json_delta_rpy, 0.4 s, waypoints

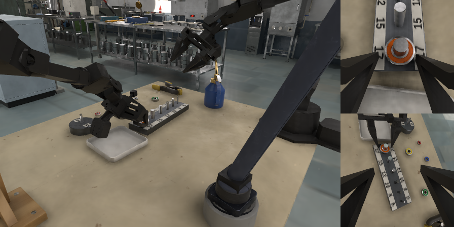R 365 -225 195, 32 62 -71, 93 -8 35, 64. L 389 -72 32, 11 -61 -78, -99 -15 -2, 51. Camera -163 322 383, 65 -63 -43, -69 -73 2

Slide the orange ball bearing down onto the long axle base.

{"right": {"position": {"x": 0.2, "y": 0.2, "z": 0.1}, "rotation": {"roll": 0.0, "pitch": -0.1, "yaw": 0.0}}, "left": {"position": {"x": -3.6, "y": 3.4, "z": 20.0}, "rotation": {"roll": -0.1, "pitch": -0.1, "yaw": -0.2}, "grip": 0.88}}
